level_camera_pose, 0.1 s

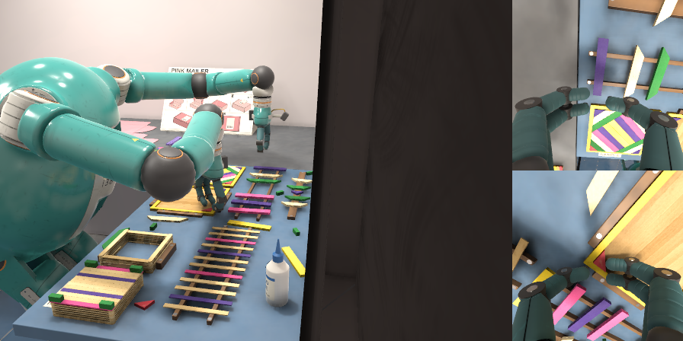R -113 456 968, 0 100 0, -53 0 85, 20, tips 0 -19 130, 12 18 131, -12 18 131. L 20 401 1282, 0 100 0, -14 0 -99, 20, tips 0 19 129, 12 -18 131, -12 -18 131. Base. Camera 1272, 0 34 94, 100 0 0
R472614492500600500447500585020t500500500i500500500m500500500 L505600570500600500486500401020t500500500i500500500m500500500 B500500500

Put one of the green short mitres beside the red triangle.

R481610495500600500458500591020 Lt500501500
